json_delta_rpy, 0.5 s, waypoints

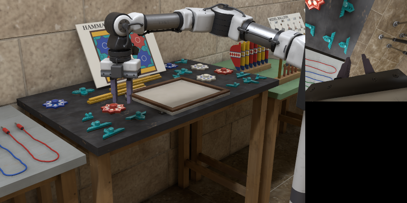R 509 514 135, 0 0 -100, -53 -85 0, 33. Base. Camera -509 761 504, 89 -30 -34, -33 -94 -2

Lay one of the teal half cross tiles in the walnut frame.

{"arm": {"position": {"x": 47.3, "y": 32.2, "z": -81.2}, "rotation": {"roll": 0.5, "pitch": 0.0, "yaw": -8.9}}}
